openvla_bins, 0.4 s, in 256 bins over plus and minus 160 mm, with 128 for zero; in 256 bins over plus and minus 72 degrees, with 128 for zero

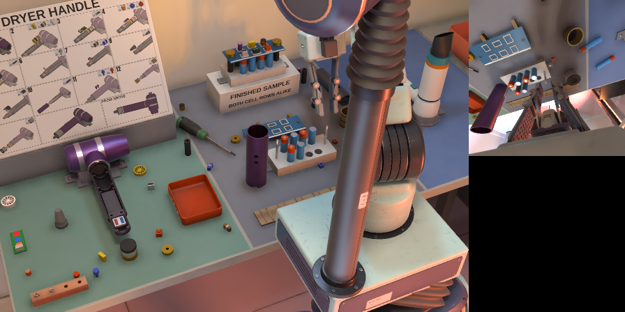R 219 -121 1583, 12 92 37, 95 -22 22, 23. Base. Camera 1125, 0 -73 -68

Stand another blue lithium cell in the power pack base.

153 122 136 144 144 148 42 128 128 128
